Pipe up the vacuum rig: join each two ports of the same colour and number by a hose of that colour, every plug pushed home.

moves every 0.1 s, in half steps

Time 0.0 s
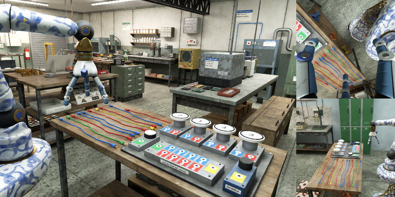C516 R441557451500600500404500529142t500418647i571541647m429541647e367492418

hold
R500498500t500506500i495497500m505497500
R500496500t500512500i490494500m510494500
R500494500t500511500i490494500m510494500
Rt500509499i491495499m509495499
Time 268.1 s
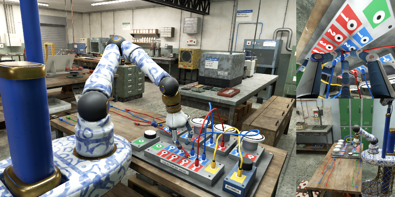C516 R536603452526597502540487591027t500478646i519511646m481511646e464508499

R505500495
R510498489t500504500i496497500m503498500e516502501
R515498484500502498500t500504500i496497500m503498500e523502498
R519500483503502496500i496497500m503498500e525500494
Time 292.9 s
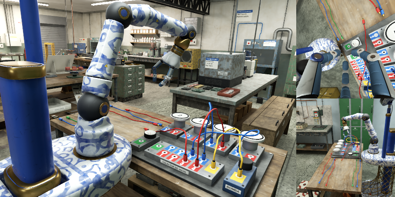C516 R513547500456590505587544477031t500477647i521512647m479512647e471480456

R450524573492548487500t500508497i491494496m510495496
R454540569496546485500t500501500i498499500m502499500
R460558568499544484500
R468574562501544484500
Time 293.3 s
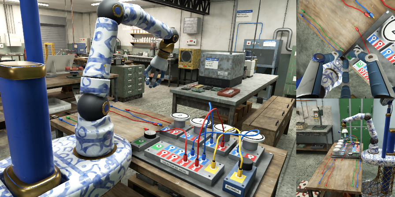C516 R504556516469594514578533447022t500481646i516510646m484509646e464478454

R476588557500542486500m498501500
R488600551502534490500i501500500e492510537
R497610544503526494500
R506618535503514496500
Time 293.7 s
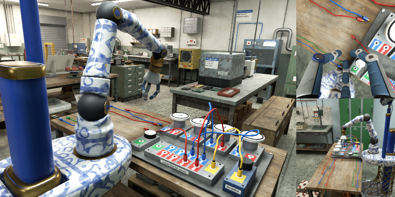C516 R501576527480596520565529429025t500480647i518510646m482510646e463480462

R512622528502506498500
R513622520
R512618514
R509602508
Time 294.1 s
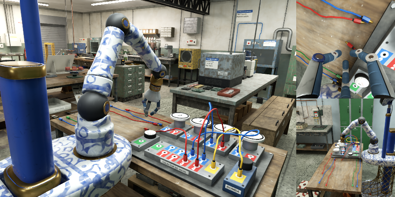C516 R503601532480596521563529428025t500480647i518510646m482510646e469488477

R508584503
R506558499
R502534498
R500514498
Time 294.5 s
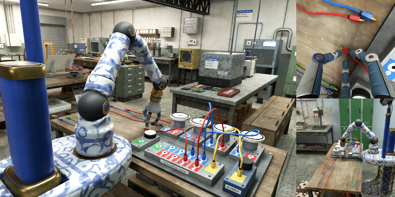C516 R504614533481596521563529428025t500480647i518510646m482510646e474494483

R500504500
hold
hold
R498504498
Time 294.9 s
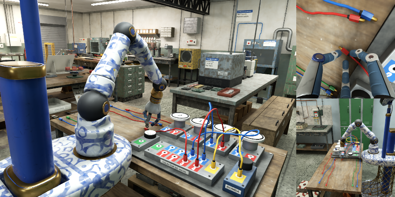C516 R504615533481596522563529428025t500480647i518510646m482510646e474494483

R496510497500502500500
R496514497498506498500
R496516497498508498500
R496516499498506498500
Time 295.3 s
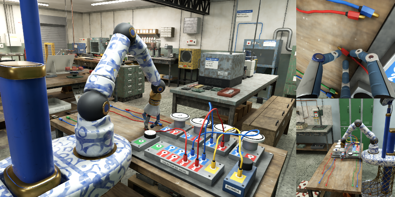C516 R503618532483596522561528425025t500480647i518510646m482510646e474495484

R498516500
R500516500500502500500
R500514500
R500510500
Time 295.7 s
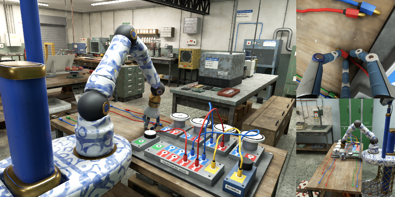C516 R503621532483596522560527425025t500480647i518510646m482510646e475497486

hold
R497502504
R495502507
hold
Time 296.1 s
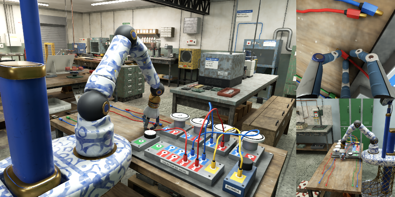C516 R502621533483596522560527425025t500480647i518510646m482510646e475497486

hold
hold
hold
R498502502504500503500i496498500m504498500
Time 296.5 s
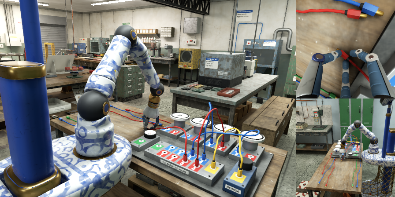C516 R502621533483596522560528425025t500480646i518510646m482510646e475497486

R495502503507500505500
R497502506509500508500i496498500m504498500
R497502508509500508500i496498500m504497500
R497502506509500508500i496497500m500499500
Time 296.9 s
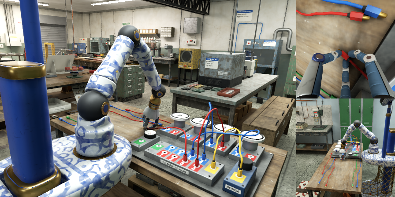C516 R501622535478594528558535427019t500480647i514508647m485508647e479497485

R495502503507500505500t500502499i498499499m502499499
R498502502506500503500t500506497i494497496m508497496
Rt500510495i489494493m513494493
Rt500511496i487493493m514493493
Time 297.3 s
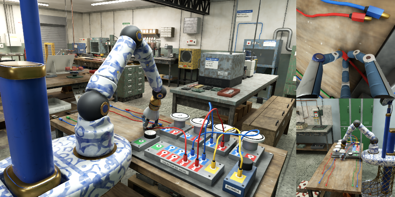C516 R501622535476592531557539428015t500483645i513507646m487507646e481498484

R500500500t500509497m513493493
Rt500508497
R500500500t500511495i484492490m516491490
R500498500i483492490m517491490
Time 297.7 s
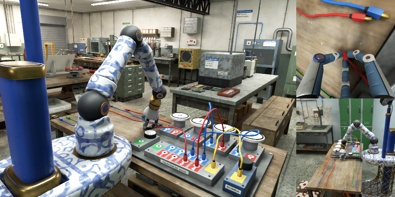C516 R501622535476592531557539428013t500484645i512506645m487506645e481498484

R500492500
R500484500t500511495m518492490
R500478500
R500474500
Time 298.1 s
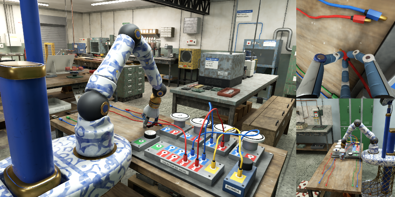C516 R501618535476592531557539428011t500486644i512506645m488506645e480496482

R500480500i483493490
hold
hold
R500498498m519493490
R501490496t500515492i475489483m526489483
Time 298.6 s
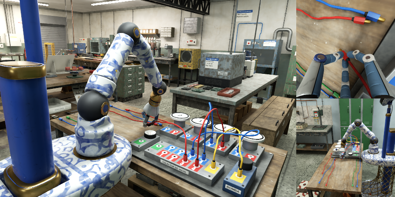C516 R501616535476592531557539428011t500486644i512506645m488506645e479495481

R503478492t500516491i474488482m527488481
R504460487i473488481
R506440477m527488480
R506420463498498502500
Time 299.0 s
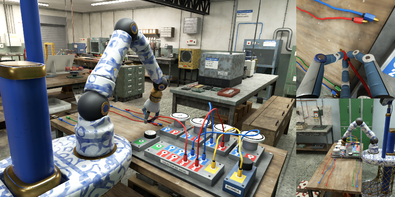C516 R502608532477592531557539428010t500487644i512506645m488506645e476490476

R508406449496494501500i473489481
R509400435494486501500
R508402424491478503500
R510410414489470506500
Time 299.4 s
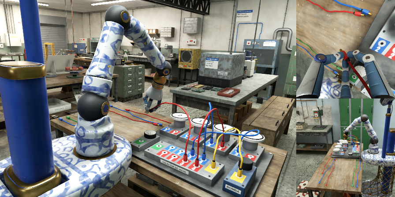C516 R503588519474593526563537432010t500487644i512506645m488506645e469481462

R511418409488466510500i472489481m528489481
R512426405490464514500
R512434403491462517500t500514492i472489480m528489480
R516440403493458519500
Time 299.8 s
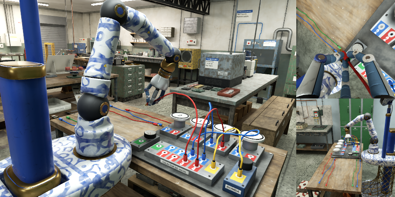C516 R505572499461591512575539447010t500487644i512506645m489506645e468478452

R516446401495456519500i472490480
R518452400497456518500
R519456398501456518500
R521458398505456517500
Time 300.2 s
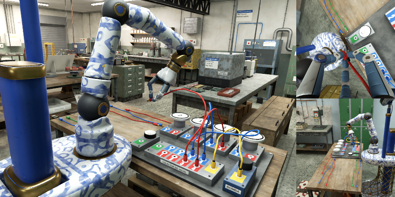C516 R508561478449586497583548472010t500488644i511506645m489506645e470478449

R525460397508454513500
R529464395513456510500t500513493i471490479
R532466394515458509500
R538468395520460503500
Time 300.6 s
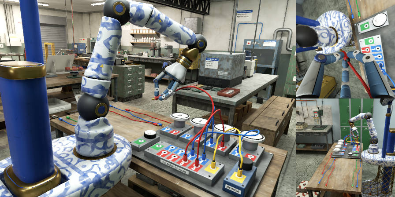C516 R513553456445583489583556502010t500488644i511506645m489506645e472477445

R544472394523462498500t500512493m529489479
R552474395526466492500
R557478398526468488500
R566484405529470482500
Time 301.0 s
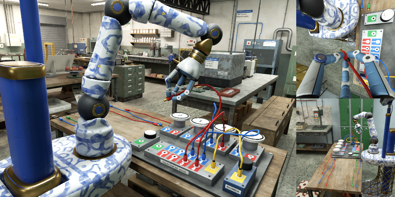C516 R523548434451587492581549532010t500488644i511506645m489507645e474477441

R573490413530472479500
R583496424531476475500
R589502438529478470500
R593510454528480468500t500511494i470490478
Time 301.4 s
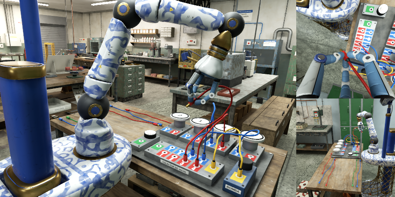C516 R540547418467594505580525555010t500488644i511506645m489507645e483480437

R588516470526482468500
R576520484523486469500
R562518494518490475500
R543514499511492482500e519510497
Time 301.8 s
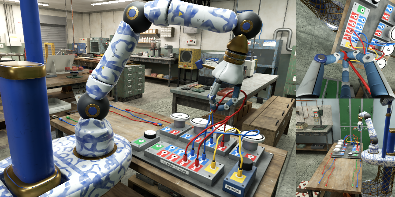C516 R556550414485597518576500565010t500488644i511506645m489507645e491483434

R526508500506496489500
R512504502503498494500
hold
Rt500510495m530490479
